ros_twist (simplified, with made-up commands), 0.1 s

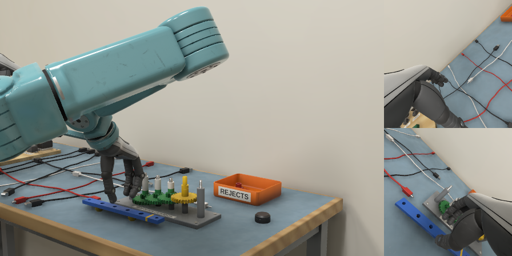R 452 -94 52, 0 0 -100, 100 3 0, 33, tips 15 22 125, 24 71 125, 6 71 126. L 459 292 206, 0 0 -100, -100 0 0, 96, tips 15 12 123, 21 -106 124, 4 -106 125. Base. Camera -269 -860 375, 77 61 -17, 62 -78 -1

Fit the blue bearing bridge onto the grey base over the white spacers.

right_twist: {linear: {x: -0.005, y: -0.003, z: -0.025}, angular: {x: 0.00, y: 0.00, z: 0.00}}
right_gripper: {position: 0.033}
right_thumb: {thumb_x: 0.000, thumb_y: 0.000, thumb_z: 0.000}
right_index: {index_x: 0.000, index_y: 0.000, index_z: 0.000}
right_middle: {middle_x: 0.000, middle_y: 0.000, middle_z: 0.000}
left_twist: {linear: {x: 0.000, y: 0.000, z: 0.000}, angular: {x: 0.00, y: 0.00, z: 0.00}}
left_gripper: {position: 0.096}
left_thumb: {thumb_x: 0.000, thumb_y: 0.000, thumb_z: 0.000}
left_index: {index_x: 0.000, index_y: 0.000, index_z: 0.000}
left_middle: {middle_x: 0.000, middle_y: 0.000, middle_z: 0.000}
cmd_vel: {linear: {x: 0.000, y: 0.000}, angular: {z: 0.00}}
